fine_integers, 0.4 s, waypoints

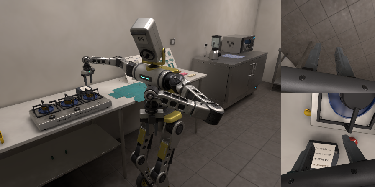R 217 -659 159, 2 -2 -100, 92 40 1, 58. L 331 301 163, 0 0 -100, -77 63 0, 30. Base. Camera 876 907 702, -58 -73 -37, -78 63 -3
21708,-65930,15933,17123,26030,-84,5817,33114,30057,16316,-13469,28377,-4,2998,0,0,0

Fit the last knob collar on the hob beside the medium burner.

17352,-68621,15952,18104,25643,-27,5817,33129,30053,16312,-13467,28377,-2,2998,0,-1,0
